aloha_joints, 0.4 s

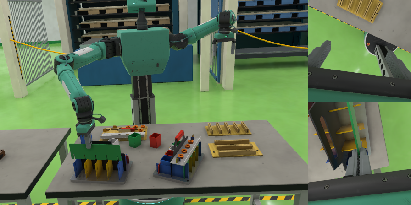R joints 86 43 -107 61 -83 71 -51, 720 -425 194, 0 0 -100, 93 -38 0, 2. L joints 15 109 2 125 115 -93 34, 377 438 501, 0 0 -100, 0 -100 0, 110. Torso joints 839. Base. Camera 1919 -369 815, -92 21 -34, 24 97 -5
[0.258, 1.907, 0.036, 2.186, 2.012, -1.620, 0.589, 1.00, 1.494, 0.751, -1.859, 1.060, -1.448, 1.244, -0.889, 0.02, 0.839, 0.000, 0.000, 0.000]

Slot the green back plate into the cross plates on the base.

[0.260, 1.907, 0.035, 2.186, 2.012, -1.621, 0.589, 1.00, 1.442, 0.731, -1.857, 1.017, -1.453, 1.199, -0.905, 0.00, 0.839, 0.000, 0.000, 0.000]
